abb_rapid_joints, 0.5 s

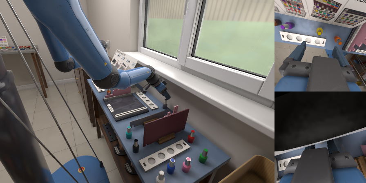R joints -28 24 60 -27 -53 45, 658 -4 101, 63 -8 -77, -12 -99 0, 42. L joints 35 2 105 0 -107 -35, 379 425 131, 0 0 -100, 0 -100 0, 94. Torso joints 737. Base. Camera 112 -607 535, 43 78 -46, 88 -47 3
T_ROB_R: MoveAbsJ [-27.6,24.0,59.7,-27.0,-52.5,45.2], vmax, fine, tool0;
T_ROB_R: g_MoveTo 41.6;
T_ROB_L: MoveAbsJ [35.1,2.0,104.5,0.0,-106.5,-35.1], vmax, fine, tool0;
T_ROB_L: g_MoveTo 94.0;
Set_torso [737.3];
Set_base [0.0,0.0,0.0];

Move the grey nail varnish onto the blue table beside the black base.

T_ROB_R: MoveAbsJ [-27.4,24.2,59.1,-26.9,-51.4,44.3], vmax, fine, tool0;
Set_base [0.1,-0.1,0.0];
